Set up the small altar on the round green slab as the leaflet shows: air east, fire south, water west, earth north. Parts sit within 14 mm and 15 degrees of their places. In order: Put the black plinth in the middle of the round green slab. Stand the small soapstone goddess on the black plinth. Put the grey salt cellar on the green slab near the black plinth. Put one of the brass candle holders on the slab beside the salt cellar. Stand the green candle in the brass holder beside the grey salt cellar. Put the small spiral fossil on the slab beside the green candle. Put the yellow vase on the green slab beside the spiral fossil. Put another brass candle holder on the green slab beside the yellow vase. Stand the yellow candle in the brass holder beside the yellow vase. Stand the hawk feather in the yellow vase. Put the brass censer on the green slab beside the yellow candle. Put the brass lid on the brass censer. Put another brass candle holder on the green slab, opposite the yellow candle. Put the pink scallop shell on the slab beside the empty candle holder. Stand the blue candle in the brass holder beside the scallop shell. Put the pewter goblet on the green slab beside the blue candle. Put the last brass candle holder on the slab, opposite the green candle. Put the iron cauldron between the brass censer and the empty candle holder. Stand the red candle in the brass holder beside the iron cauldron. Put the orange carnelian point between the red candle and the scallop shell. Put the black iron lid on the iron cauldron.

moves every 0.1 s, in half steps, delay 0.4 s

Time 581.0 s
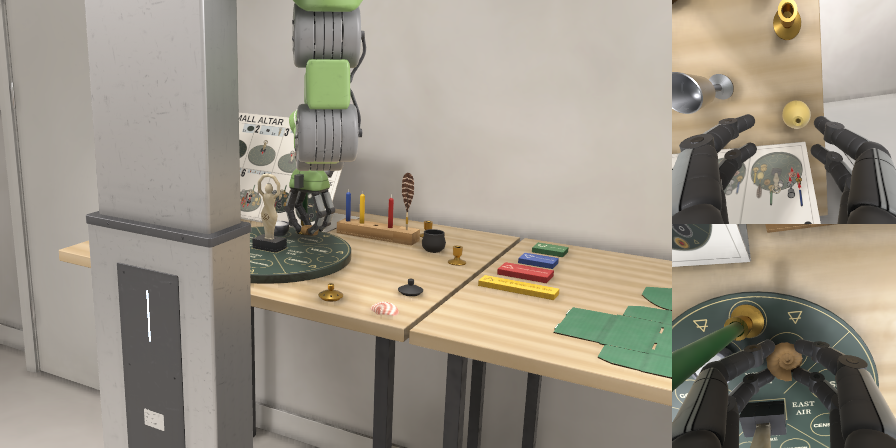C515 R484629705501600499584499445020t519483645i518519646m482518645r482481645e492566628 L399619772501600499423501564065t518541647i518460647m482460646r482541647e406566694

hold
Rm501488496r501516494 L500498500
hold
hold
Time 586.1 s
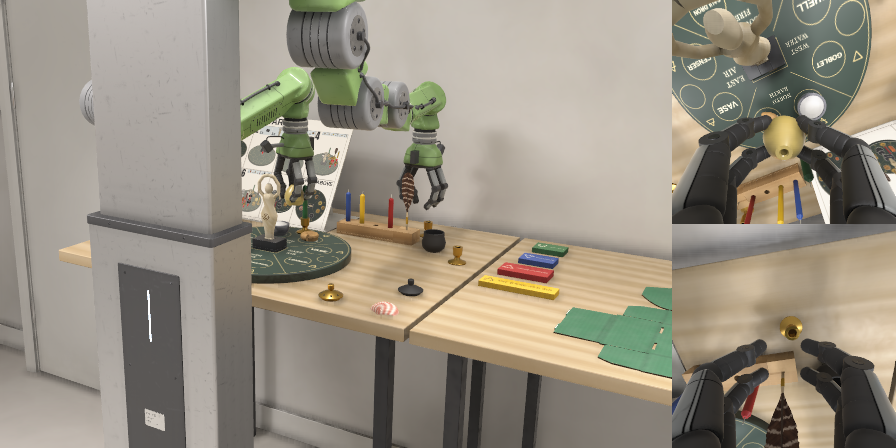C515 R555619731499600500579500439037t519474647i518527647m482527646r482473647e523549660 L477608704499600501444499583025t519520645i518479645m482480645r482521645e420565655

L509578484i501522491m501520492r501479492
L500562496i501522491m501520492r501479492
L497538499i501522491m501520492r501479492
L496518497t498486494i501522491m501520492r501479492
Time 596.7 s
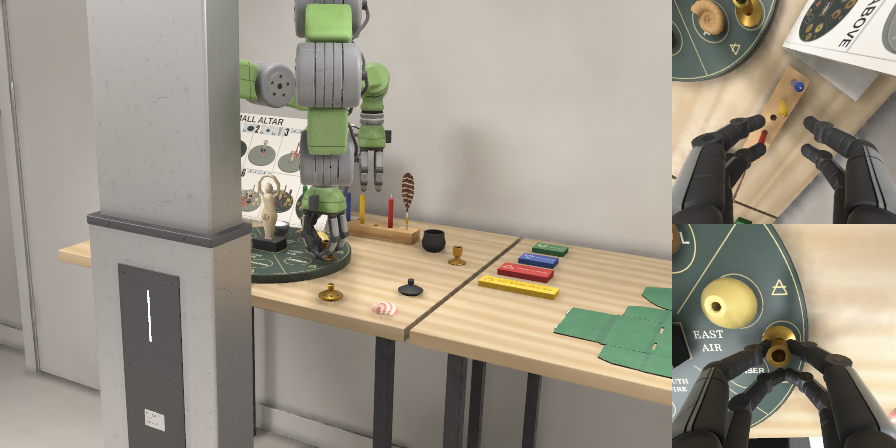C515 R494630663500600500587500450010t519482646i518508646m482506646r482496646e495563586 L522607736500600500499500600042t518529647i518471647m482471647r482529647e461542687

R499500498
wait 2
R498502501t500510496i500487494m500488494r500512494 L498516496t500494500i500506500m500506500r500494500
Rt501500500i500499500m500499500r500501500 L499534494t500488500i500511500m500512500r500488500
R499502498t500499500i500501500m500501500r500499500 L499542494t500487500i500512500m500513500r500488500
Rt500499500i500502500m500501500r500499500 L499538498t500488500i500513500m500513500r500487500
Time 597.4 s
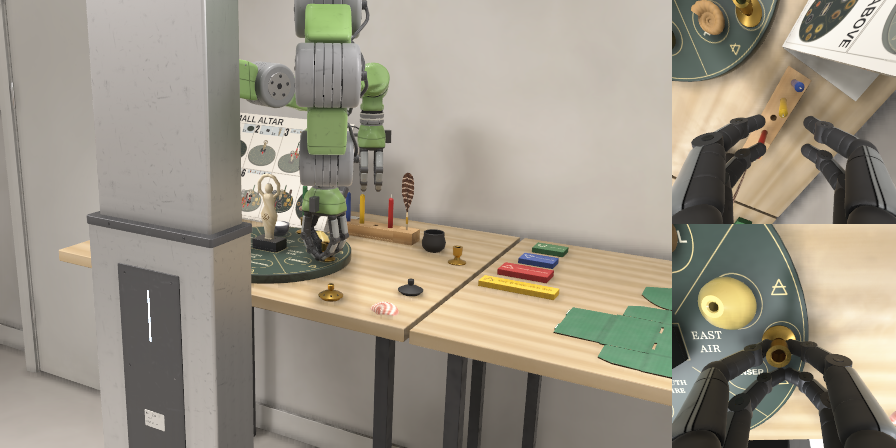C515 R494630663500600500587500450010t519482646i518508646m482506646r482496646e495563586 L521607736500600500499500600042t518529647i518471647m482471647r482529647e461542687

R497498499t499499499i500502500m500502499r500499499 L497522499t500496499i500505499m500505499r500495499
R497492499t500498499i500503500m500502499r500498499 L497506499t500490496i500513495m500513495r500486495
R497478499t500492500i500514500m500513500r500487500 Lt500497500i500504500m500503500r500497500
R499464498t500487500i500520500m500517501r500481501 Lt500494498i500509497m500508497r500492497
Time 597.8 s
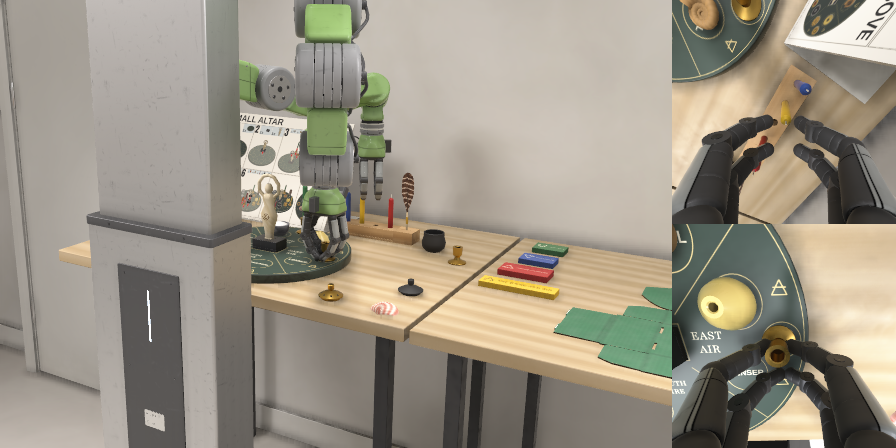C515 R494631663500600500587500450014t519479647i518509646m482508646r482494646e495563586 L522614735500600500499500600019t518516647i518482647m482482647r482518647e461543687

R499458498t499490500i500516500m500515501r500483501 Lt500488495i500518492m500514494r500487494
R499464498t499498500i500507500 Lt500484492i500523488m500518490r500482490
R498478501t500504500i500500499 Lt500487493i500520490m500514493r500487493
R498492501t500505500i500498500 Lt500487494i500519492m500513494r500487494
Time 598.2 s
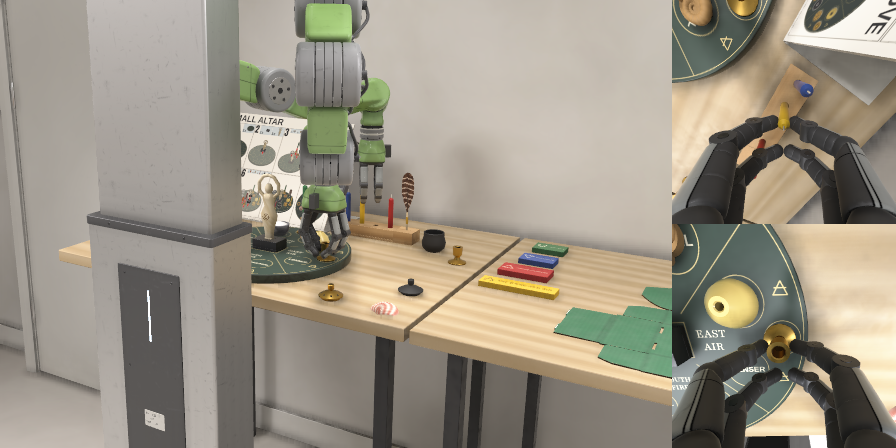C515 R494628663500600500587500451028t519474647i518518646m482515646r482487646e495563586 L522616735500600500499500600009t518512647i518487647m482492645r482508645e461544687

Rt500504500 Li500518492m500512494r500488494
Li500519492m500513494r500487494
hold
hold
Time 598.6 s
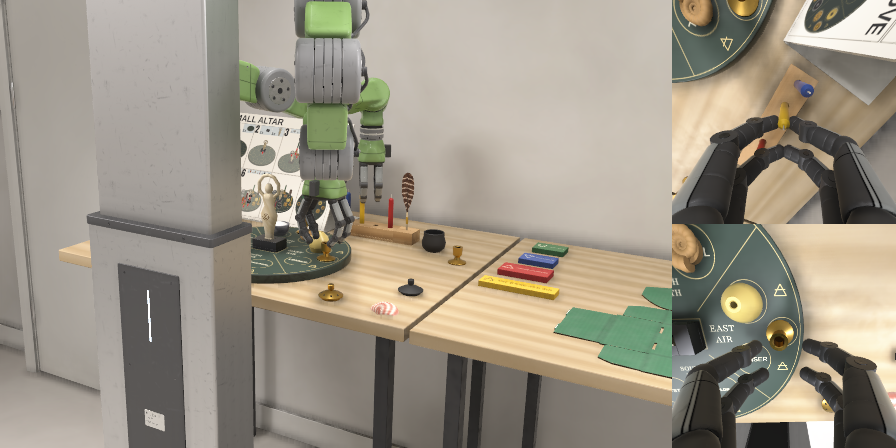C515 R494622663500600500587500450041t518470647i518528646m482527647r482473647e495561586 L522616735500600500499500600006t518511646i518488646m482495644r482506644e461544687

Li500518492m500512494r500488494
Lt500488495m500511495r500489495
Li500517492
Lt500489495i500516493m500510495r500490495
hold
Lt501490496i500515494m500509496r500491496
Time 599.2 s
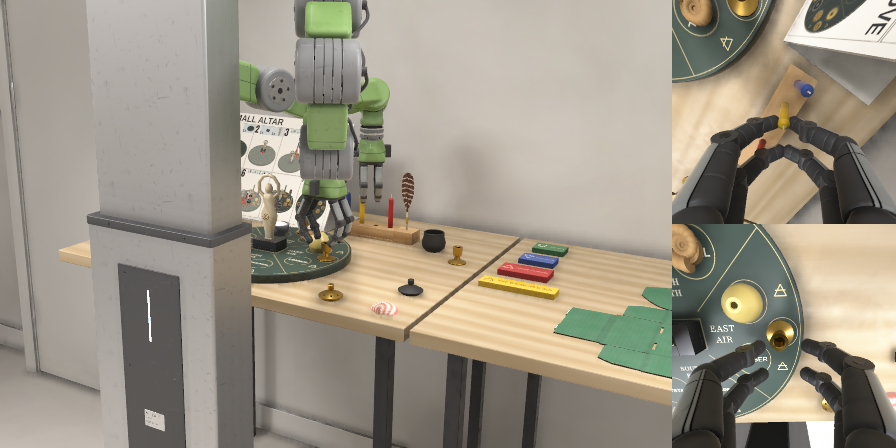C515 R494622663500600500587500450038t518473647i518527646m482527647r482473647e495561586 L522616735500600500499500600007t518511646i518488646m482495644r482506644e461544687

R504496500500506500500t500505500i500495500m500495500r500505500 L496488497t501485493i500522489m500515492r500485492
R517492507500516500500 L496472497t500483492i500525487m500519490r500482490
R535488515500530500500t500505500i500495500m500495500r500505500 L499454498t500482491m500519489r500481490
R555482522500544500500t500501500i500499500m500499500r500502500 L499444498i500525487
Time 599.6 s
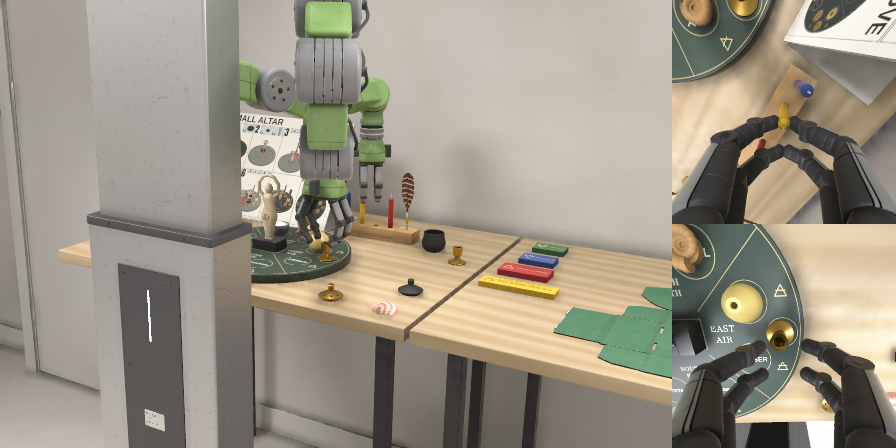C515 R494622663500600500587500450038t518473647i518527646m482527647r482473647e495561586 L522616735500600500499500600007t518511646i518488646m482495644r482506644e461544687

R571478525499554498500t500506499i500492498m500492498r500509498 L496444493
R577476529499560498500t500502500i500498500m500498500r500502500 L493450483
R578476530501564497500t500505499i500493498m500493498r500507498 L484458458
R578474530501564497500t500499501i500501501m500502501r500498501 L474468423e470528453
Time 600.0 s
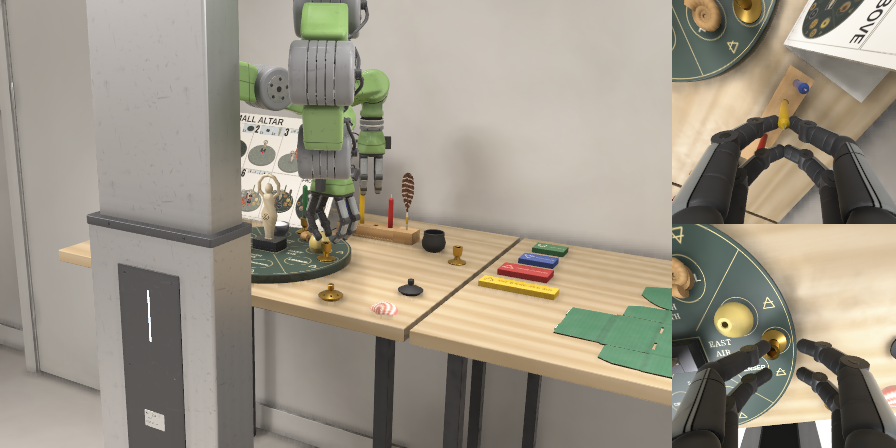C515 R499620665500600500578500437028t518478647i518522646m482522647r482478647e494561588 L522609735501600500499500600006t518511646i518488646m482495644r482506644e461543687

R577474529501562497500m500502501 L466476396
R577474529501562497500 L461482382
R577476529499564498500 L461486378
R578476530500564500500 L462490380
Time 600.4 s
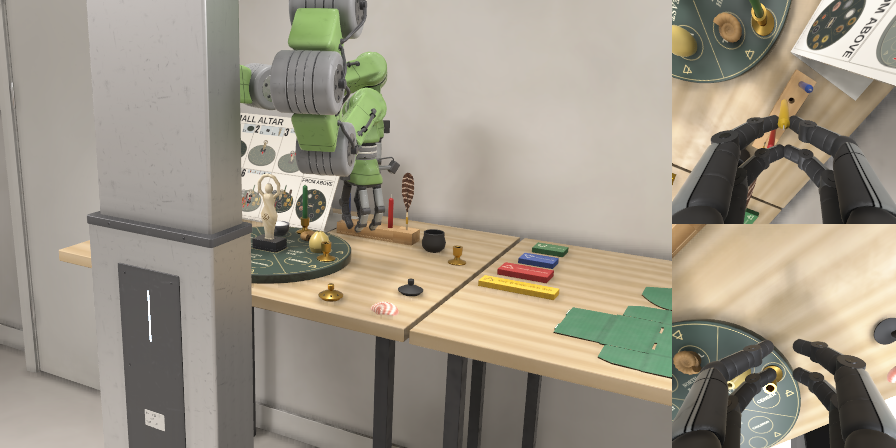C515 R516615672500600500543500410019t518482646i518517645m482517645r482484646e495561596 L520599729501600501499499600006t518510646i518488646m482495644r482506644e458542683

R576480531502560499500 L462492380
R571488530501556497500 L462492380
R555500522499546498500 L462492380
R537510514501530497500 L461496382
